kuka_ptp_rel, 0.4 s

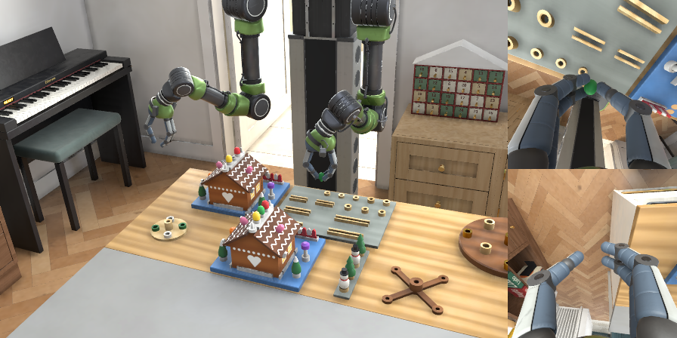R joints 26 -7 133 -37 -92 -127, 384 -444 114, 17 -12 -98, -3 99 -13, 25, tips 0 -21 146, 12 21 147, -12 21 147. L joints -1 -7 131 39 -105 125, 398 149 85, 0 0 -100, 31 -95 0, 9, tips 0 13 145, 12 -12 146, -12 -13 147. Torso joints 565. Base. Camera 1863 635 951, -79 -39 -48, -41 91 -7

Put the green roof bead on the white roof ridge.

R: PTP_REL {A1 0.04, A2 -0.06, A3 0.10, A4 0.03, A5 0.01, A6 -0.03}
R: GRIP(25.3)
L: PTP_REL {A1 -10.30, A2 11.34, A3 -2.07, A4 -0.79, A5 -4.72, A6 9.29}
L: GRIP(0.0)
